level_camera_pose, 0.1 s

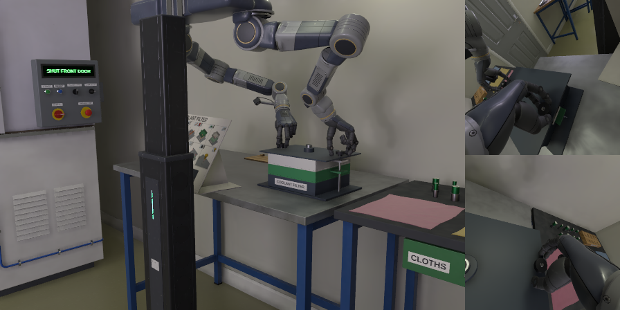R 379 254 1497, 0 100 0, 97 0 23, 47, tips 14 15 125, 23 77 125, 6 78 125, -10 40 66, -22 39 59. L 195 254 1695, 1 100 0, -11 0 99, 17, tips 16 -29 124, 33 -60 124, 4 -63 125, -10 -43 56, -22 -42 51. Base. Camera 1270, 0 17 99, 100 1 0
R595563624500600500597500523047t500500500i500500500m500500500r500500500l500500500 L549564674501600500489500599017t500500500i500500500m500500500r500500500l500500500 B500500500

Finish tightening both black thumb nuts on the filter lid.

Rm500500499l501501500 L548563674500600500491500600000t500460479i487522490m501521490
